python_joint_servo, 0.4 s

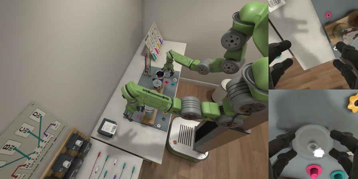R joints 27 -22 59 50 147 106 -72, 415 -365 39, 0 0 -100, -98 -20 0, 58, tips 19 -37 146, 18 36 146, -18 36 146, -18 -39 146. L joints 9 -4 86 33 63 -152 117, 529 267 292, 0 0 -100, -46 -89 0, 76, tips 18 46 146, 18 -46 147, -18 -46 146, -18 46 147. Torso joints 823. Base. Camera 359 565 1022, 27 -52 -81, -93 -35 -8
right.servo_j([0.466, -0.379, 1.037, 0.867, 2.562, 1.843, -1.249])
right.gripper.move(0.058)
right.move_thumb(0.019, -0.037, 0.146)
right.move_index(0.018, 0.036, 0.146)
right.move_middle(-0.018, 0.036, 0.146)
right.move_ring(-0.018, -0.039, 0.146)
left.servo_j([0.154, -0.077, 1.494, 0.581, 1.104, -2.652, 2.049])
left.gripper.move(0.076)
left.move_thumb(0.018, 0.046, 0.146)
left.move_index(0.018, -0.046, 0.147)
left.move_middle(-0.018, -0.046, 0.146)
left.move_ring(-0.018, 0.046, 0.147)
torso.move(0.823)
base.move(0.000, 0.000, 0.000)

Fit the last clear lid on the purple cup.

right.servo_j([0.395, -0.418, 1.187, 0.895, 2.459, 2.042, -1.313])
right.gripper.move(0.043)
right.move_thumb(0.018, -0.021, 0.143)
right.move_index(0.018, 0.011, 0.140)
right.move_middle(-0.018, 0.011, 0.140)
right.move_ring(-0.018, -0.012, 0.141)
left.gripper.move(0.077)
left.move_thumb(0.018, 0.047, 0.146)
left.move_ring(-0.018, 0.047, 0.146)
